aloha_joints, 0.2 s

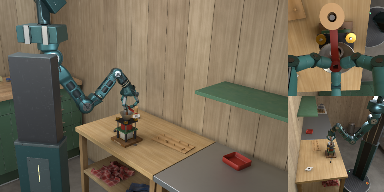R joints 55 24 114 -11 -99 -168, 314 -375 1079, 1 0 -100, -29 96 0, 17, tips 0 -18 136, 15 8 136, -13 8 136. Torso joints 803. Base. Camera -1406 -672 1766, 94 11 -33, 12 -99 2
[0.966, 0.419, 1.983, -0.198, -1.721, -2.926, 0.11, 0.000, -0.018, 0.136, 0.015, 0.008, 0.136, -0.013, 0.008, 0.136, 0.803, 0.000, 0.000, 0.000]

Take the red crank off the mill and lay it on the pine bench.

[1.044, 0.453, 1.896, -0.164, -1.662, -2.952, 0.01, 0.000, -0.007, 0.129, -0.001, -0.001, 0.124, 0.001, 0.000, 0.125, 0.803, 0.000, 0.000, 0.001]
